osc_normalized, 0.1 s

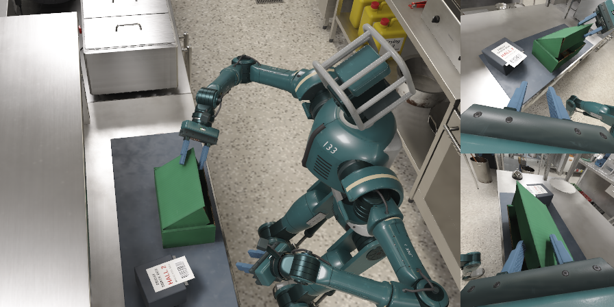R 493 -72 165, 37 75 -55, 91 -16 39, 50. L 409 307 195, 48 -60 -64, -78 -63 1, 40. Base. Camera 695 1098 1525, -18 -65 -74, -98 21 5

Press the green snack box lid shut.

[-0.013, 0.000, -0.030, -0.005, -0.061, 0.000, 0.11, 0.000, 0.000, 0.000, 0.000, 0.000, 0.000, 0.27, 0.000, 0.000, 0.000]
